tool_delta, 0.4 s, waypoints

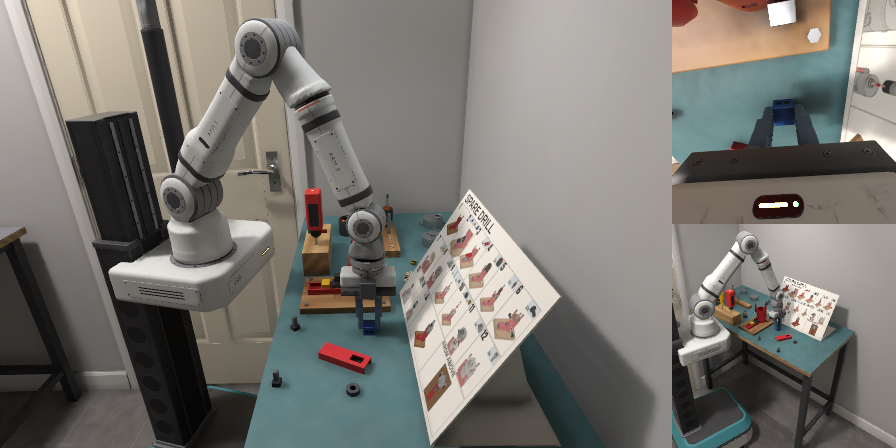R 42 539 719, 0 100 -9, 100 0 -8, 25. Camera 564, -2 39 92, 100 5 0

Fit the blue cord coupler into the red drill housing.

R502496470500500500491
